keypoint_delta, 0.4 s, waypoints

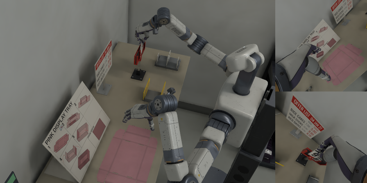R 71 1044 1468, 0 99 14, -97 -3 25, 0, tips 15 39 124, 25 52 125, 7 54 125, -10 42 56, -22 42 51. L 59 1034 850, 0 100 0, 86 0 -50, 96, tips 15 12 123, 21 -106 124, 4 -106 125, -13 -107 122, -28 -104 102. Base. Camera 2219, 3 70 71, 100 -4 0

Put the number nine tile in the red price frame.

R484517503503500499494500502t501516493i497491496m499493496r500500500l500500500 L500500501 B500500500
